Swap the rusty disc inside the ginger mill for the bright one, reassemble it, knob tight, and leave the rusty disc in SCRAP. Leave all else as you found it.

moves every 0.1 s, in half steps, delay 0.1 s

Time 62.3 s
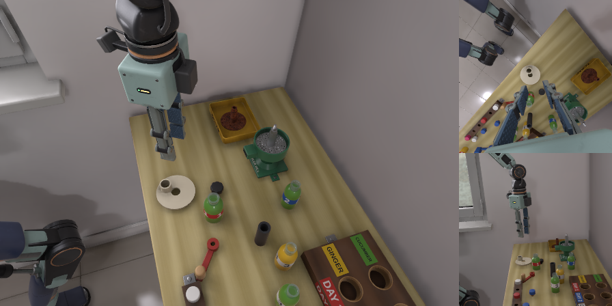C552 R476604335501600501526499597040e425473297

R487602495499508502500e557546526
R498584499
R500550500
R500522500
hold
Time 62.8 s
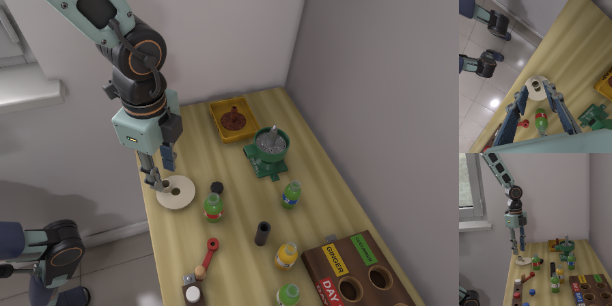C552 R471625333500600500536500593040e435481303

hold
hold
hold
R500518500500502500500
R502536501500504500500
R502540501500504500500
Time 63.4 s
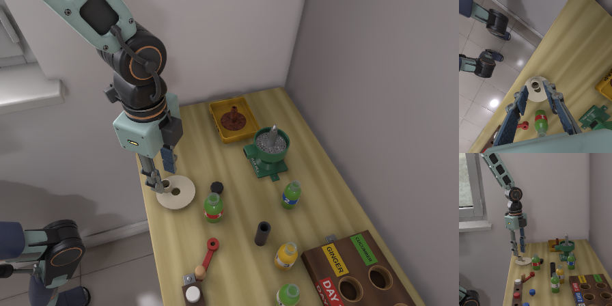C552 R471627333500600500536500593040e436482304

R500530500
R500514500
R500504500
hold
R500500500500500500460
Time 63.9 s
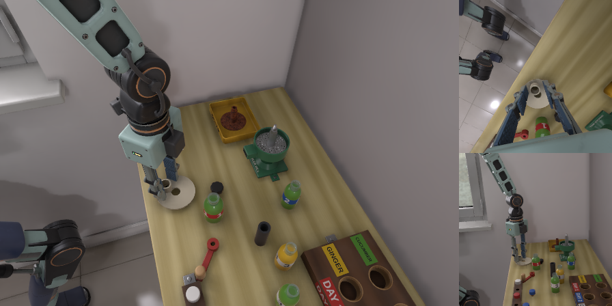C552 R471634333500600500538500592040e440487307

hold
hold
hold
hold
hold
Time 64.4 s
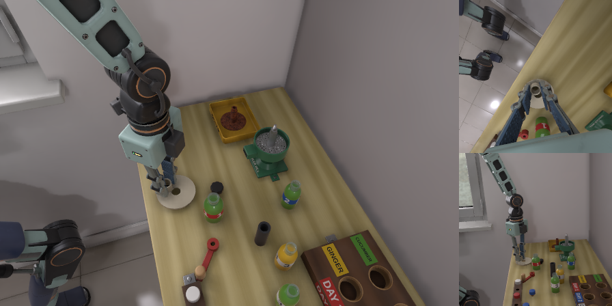C552 R471634333500600500538500592023e440487307

hold
hold
R500480500
R500456500
R500424500
